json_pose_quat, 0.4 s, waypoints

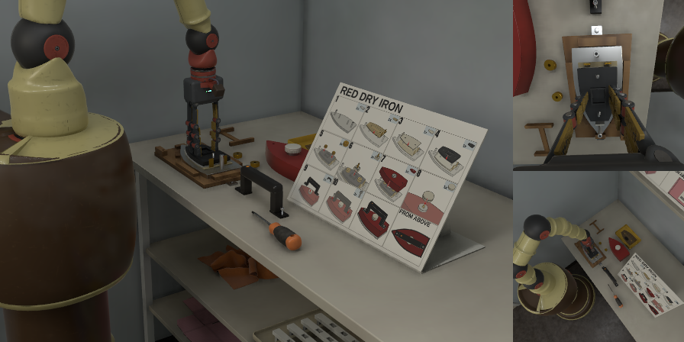R 451 -9 63, 1 0 -100, -99 16 -1, 45. Base. Camera -667 -1412 701, 63 68 -37, 74 -68 1
{"arm": {"position": [0.451, -0.009, 0.063], "rotation": [0.002, -0.649, 0.761, -0.003], "gripper": 0.045}, "base": [0.000, 0.000, 0.000]}

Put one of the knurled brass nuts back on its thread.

{"arm": {"position": [0.462, -0.019, 0.098], "rotation": [0.001, -0.702, 0.712, -0.003], "gripper": 0.036}}
